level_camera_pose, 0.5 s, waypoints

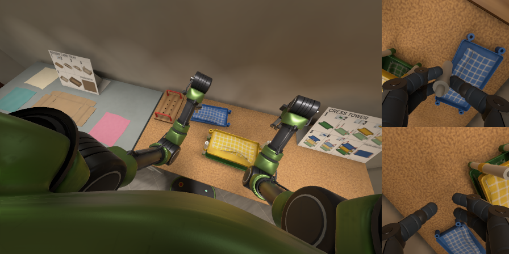R 473 620 342, -1 100 0, -68 0 -73, 21, tips 0 -20 145, 12 18 146, -12 18 147. L 37 622 471, 0 100 -7, -8 7 99, 8, tips 0 12 143, 12 -12 146, -12 -13 146. Base. Camera 870, 0 89 46, 100 0 0
R618655336499600500432500427021t500500500i500500500m500500500 L509656368500600493492507599008t500500500i500500500m500500500 B500500500

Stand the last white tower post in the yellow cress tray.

R618655335499600500432500427021m500501500 L528655345499600493506508600000t500474485i500524488m500525487
